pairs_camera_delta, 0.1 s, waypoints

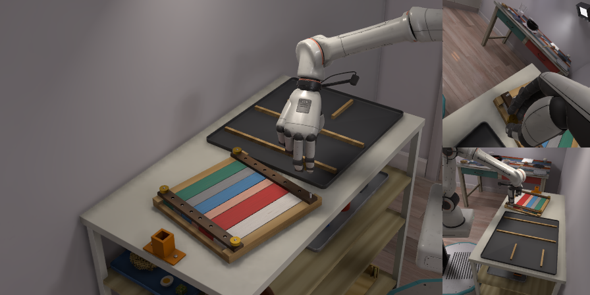R 232 40 1802, 4 83 56, -34 54 -77, 16, tips 21 48 177, 34 85 178, 8 84 178, -14 61 79, -31 59 72. Base. Camera 1132, -4 -83 -55

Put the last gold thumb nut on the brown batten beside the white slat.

position x=+0 y=+22 z=-33 rotation rx=-1.5 ry=-13.8 rz=-9.8 grip=-15 thumb thumb_x=+0 thumb_y=+16 thumb_z=-5 index index_x=-2 index_y=-9 index_z=-3 middle middle_x=+0 middle_y=-8 middle_z=-3 ring ring_x=+0 ring_y=+0 ring_z=+0 little little_x=+1 little_y=+0 little_z=+1 | base forward=+0 left=+0 turn_left=+0.0
